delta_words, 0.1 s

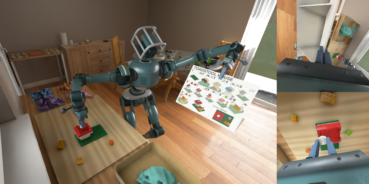R -332 671 731, 0 100 -1, -67 0 74, 25. L 550 398 906, -37 87 -33, -64 -50 -58, 3. Base. Camera 828, 2 50 87, 100 -3 0

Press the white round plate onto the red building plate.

R left 11 down 9 away 22 cw 4 close 11 L up 1 tipaway 0 close 3 B500500500
